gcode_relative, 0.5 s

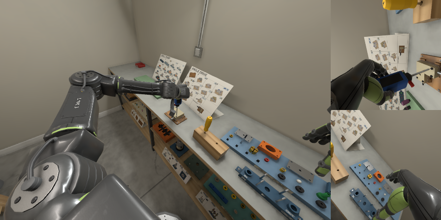R 457 -192 314, 0 0 -100, 100 0 0, 96, tips 15 -12 123, 21 106 124, 4 106 125, -13 107 122, -28 104 102. L 606 315 228, 54 59 -60, -71 70 5, 36, tips 16 -20 124, 21 -71 125, 4 -70 125, -13 -69 122, -27 -68 109. Base. Head 36 40. Camera 94 50 597, 62 45 -64, 58 -81 0

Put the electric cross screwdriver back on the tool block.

T1 G91 G1 X0.0 Y0.4 Z0.1
T2 G91 G1 X-6.8 Y-18.9 Z16.4 A-0.1 B0.1 C0.6 S20.4
